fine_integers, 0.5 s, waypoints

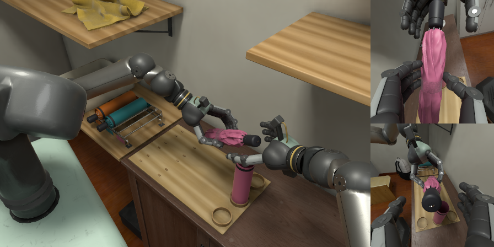R 545 25 350, 3 90 -44, 99 2 11, 110, tips 0 -65 145, 23 63 147, 0 62 147, -23 62 147. L 545 124 305, 40 -73 -55, -90 -21 -38, 40, tips 0 29 144, 23 -28 147, 0 -29 146, -23 -28 146. Base. Camera 94 -343 901, 42 63 -65, 82 -57 -2
54534,2486,34959,-14908,-16245,-10457,10960,0,-6509,14516,2303,6301,14719,0,6221,14694,-2303,6219,14702,54464,12359,30483,18213,-17722,13058,3990,0,2895,14412,2303,-2824,14657,0,-2865,14634,-2303,-2760,14634,0,0,0

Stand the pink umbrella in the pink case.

58687,-2249,39219,-14196,-13787,-11567,10956,0,-6464,14510,2303,6338,14710,0,6208,14680,-2303,6205,14687,56482,10183,33544,14776,-13188,14604,2527,0,-9,13215,2303,-938,14139,0,-1062,14133,-2303,-1060,14200,4,-1,-2
